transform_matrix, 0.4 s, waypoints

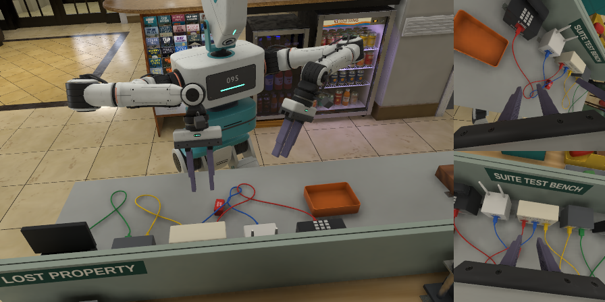R 451 -276 161, 35 -16 -92, -42 -91 0, 40. L 450 -2 169, 10 -49 -87, 19 -85 50, 40. Base. Camera 1081 -514 762, -72 37 -59, 48 87 -5
right matrix: 0.840 -0.415 0.349 0.451 -0.385 -0.910 -0.157 -0.276 0.383 -0.003 -0.924 0.161; gripper: 0.040
left matrix: 0.976 0.191 0.103 0.450 0.217 -0.845 -0.488 -0.002 -0.006 0.499 -0.867 0.169; gripper: 0.040
base: 0.000 0.000 0.000

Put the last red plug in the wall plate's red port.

right matrix: 0.851 -0.416 0.320 0.447 -0.388 -0.910 -0.148 -0.278 0.353 0.002 -0.936 0.171
left matrix: 0.976 0.195 0.095 0.450 0.216 -0.846 -0.488 -0.002 -0.015 0.497 -0.868 0.168
